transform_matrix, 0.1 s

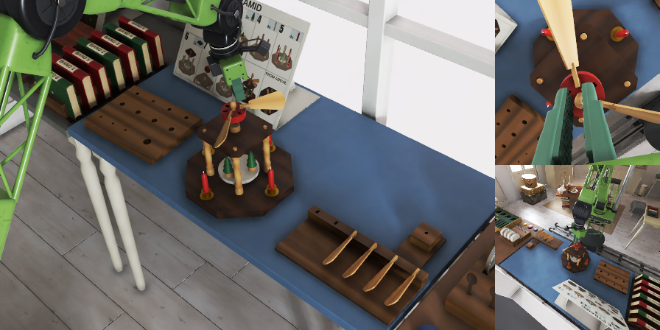R 908 -1 1014, 14 -7 -99, -59 -80 -2, 12. Base. Camera -18 -807 1950, 55 48 -68, 61 -79 -6
matrix: 0.793 -0.593 0.138 0.908 -0.589 -0.805 -0.071 -0.001 0.154 -0.025 -0.988 1.014; gripper: 0.012
base: 0.000 0.000 0.000

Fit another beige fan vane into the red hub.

matrix: 0.794 -0.593 0.136 0.908 -0.589 -0.805 -0.071 0.000 0.152 -0.023 -0.988 1.022
